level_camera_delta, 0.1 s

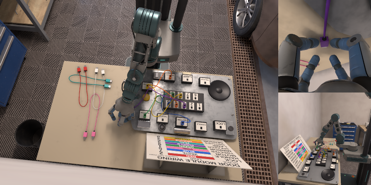R -97 1041 263, -29 87 -41, 1 -42 -91, 42, tips 0 -31 157, 30 0 157, 0 30 158, -31 0 157. Base. Camera 1074, 1 93 38, 100 -1 0

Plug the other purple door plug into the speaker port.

R501505501500500500486t500509500i492500500m500491500r509500500 B500500500
